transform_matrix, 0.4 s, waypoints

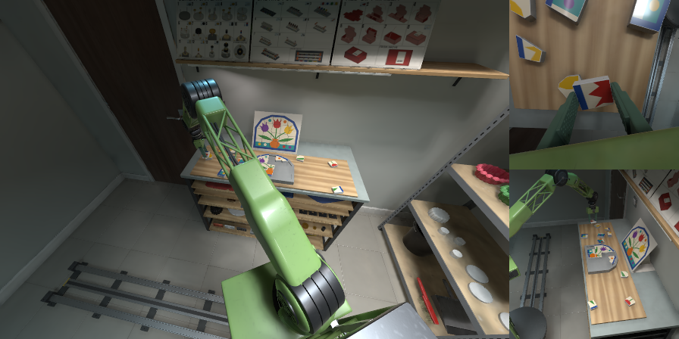R 1012 172 969, -10 -16 -98, -97 21 7, 55. Base. Camera 17 167 1740, 67 -24 -70, -34 -94 0
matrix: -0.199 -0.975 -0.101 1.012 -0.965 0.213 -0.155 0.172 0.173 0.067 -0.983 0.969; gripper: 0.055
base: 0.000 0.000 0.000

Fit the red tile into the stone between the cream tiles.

matrix: -0.302 -0.950 -0.077 0.961 -0.945 0.309 -0.105 0.021 0.124 0.041 -0.991 0.970; gripper: 0.044
